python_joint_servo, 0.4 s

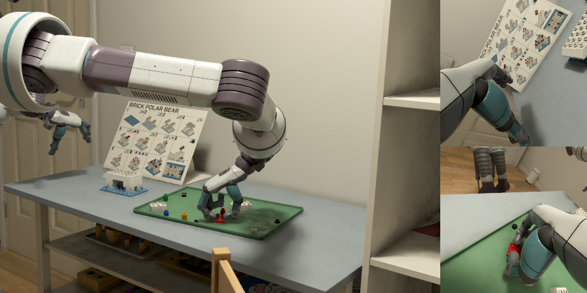R joints 77 85 -76 98 122 -71 -108, 470 -520 14, -1 0 -100, -29 96 0, 8, tips 24 36 134, 27 75 136, 9 55 79. L joints 77 52 -67 129 13 -74 40, 679 148 142, 40 26 -88, -84 48 -24, 119, tips 22 14 152, 30 -130 154, 6 -130 154. Torso joints 430. Camera -1048 -1081 567, 92 34 -20, 35 -94 3
right.servo_j([1.341, 1.487, -1.334, 1.711, 2.127, -1.235, -1.893])
right.gripper.move(0.008)
right.move_thumb(0.024, 0.036, 0.134)
right.move_index(0.027, 0.075, 0.136)
right.move_middle(0.009, 0.055, 0.079)
left.servo_j([1.339, 0.907, -1.165, 2.258, 0.223, -1.286, 0.694])
left.gripper.move(0.119)
left.move_thumb(0.022, 0.014, 0.152)
left.move_index(0.030, -0.130, 0.154)
left.move_middle(0.006, -0.130, 0.154)
torso.move(0.430)

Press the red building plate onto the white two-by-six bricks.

right.servo_j([1.316, 1.519, -1.335, 1.728, 2.172, -1.126, -1.803])
right.gripper.move(0.000)
right.move_thumb(0.025, 0.042, 0.131)
right.move_index(0.028, 0.068, 0.133)
